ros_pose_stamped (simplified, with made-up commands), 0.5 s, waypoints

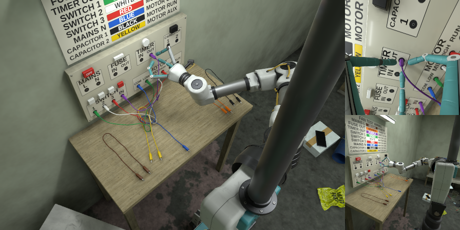R 732 -262 251, 100 1 -5, -5 23 -97, 32, tips 0 -23 167, 19 11 168, -20 11 168. Base. Camera -18 295 1036, 44 -41 -80, -66 -75 1
pose: {position: {x: 0.7323, y: -0.2618, z: 0.2511}, orientation: {x: -0.453, y: 0.565, z: -0.424, w: 0.544}}
gripper: {position: 0.0322}
thumb: {thumb_x: 0.0000, thumb_y: -0.0229, thumb_z: 0.1672}
index: {index_x: 0.0192, index_y: 0.0110, index_z: 0.1677}
middle: {middle_x: -0.0196, middle_y: 0.0111, middle_z: 0.1677}
base: {forward: 0.0000, left: 0.0000, turn_left: 0.000}

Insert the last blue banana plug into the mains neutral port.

pose: {position: {x: 0.6517, y: -0.2493, z: 0.2548}, orientation: {x: -0.494, y: 0.702, z: -0.201, w: 0.472}}
gripper: {position: 0.0327}
thumb: {thumb_x: 0.0000, thumb_y: -0.0224, thumb_z: 0.1670}
index: {index_x: 0.0194, index_y: 0.0112, index_z: 0.1679}
middle: {middle_x: -0.0199, middle_y: 0.0112, middle_z: 0.1677}
